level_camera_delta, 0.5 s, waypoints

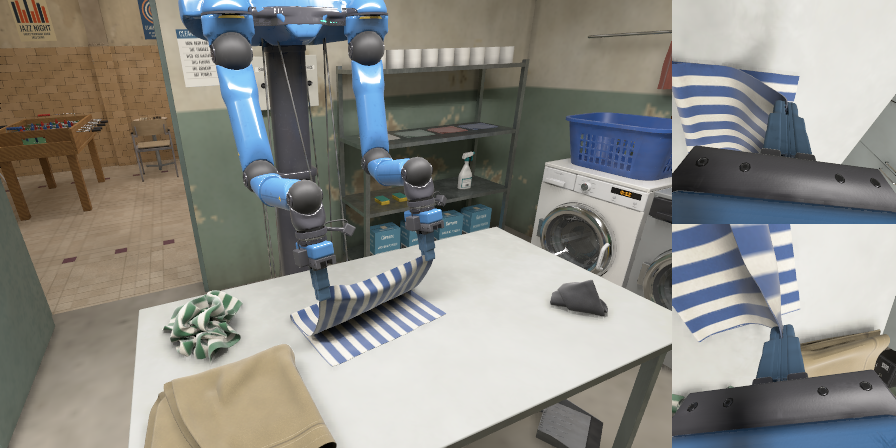R -46 490 752, 14 97 -22, 50 -26 -82, 2. L 229 489 922, 14 96 -22, 51 -26 -82, 2. Base. Camera 1476, -1 39 92, 100 3 0

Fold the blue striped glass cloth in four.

R473448545500500500498 L473449545500499501498 B500500500
